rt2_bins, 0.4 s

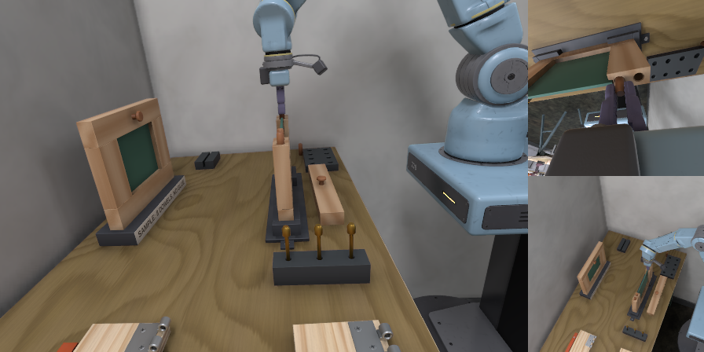R 505 -28 202, 0 0 -100, 1 -100 0, 11. Base. Camera 487 703 328, 10 -92 -37, -99 -7 -9

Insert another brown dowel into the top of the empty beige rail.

0 128 128 121 128 128 128 255 128 128 128
